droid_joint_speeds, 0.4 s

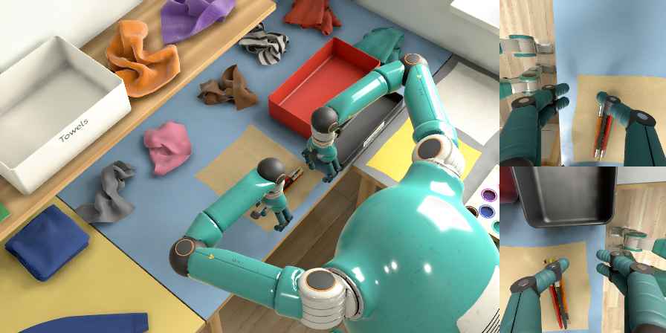R joints 89 72 -61 131 -95 89 80, 393 -182 42, 0 1 -100, -100 0 0, 40, tips 0 -29 146, 12 28 147, -12 28 147. L joints 102 44 -69 119 -98 93 96, 399 32 44, 1 0 -100, 100 1 1, 40, tips 0 29 146, 12 -28 147, -12 -28 147. Torso joints 364. Base. Camera -197 725 1614, 40 -41 -82, -76 -65 -4

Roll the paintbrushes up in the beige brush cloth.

[-0.07, -0.03, -0.04, -0.04, -0.10, -0.04, -0.03, 0.68, 0.000, 0.000, 0.000, 0.000, 0.000, 0.000, 0.000, 0.000, 0.000, -0.07, -0.02, -0.05, -0.02, -0.10, -0.05, -0.02, 0.68, 0.000, 0.000, 0.000, 0.000, 0.000, 0.000, 0.000, 0.000, 0.000, 0.000, 0.000, 0.000, 0.000]
